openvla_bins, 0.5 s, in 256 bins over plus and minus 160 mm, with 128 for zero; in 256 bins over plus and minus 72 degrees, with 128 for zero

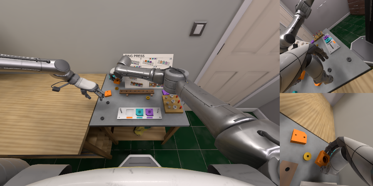R -195 -111 803, 6 47 88, -95 -24 19, 45, tips 14 20 134, 26 81 135, 7 81 135, -11 44 65. L -289 32 604, 0 64 77, -100 0 0, 61, tips 12 -12 134, 26 -90 135, 7 -89 135, -11 -44 71. Base. Head 0 50. Camera 606, 0 -64 -77

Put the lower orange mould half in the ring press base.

147 155 92 128 105 100 73 128 129 127 128 128 128 128 128 128 128 129 126 128 128 128 128 128 128 152 128 128 128 128 128 128 128 128 128 128 128 128 128 128 128 128 128
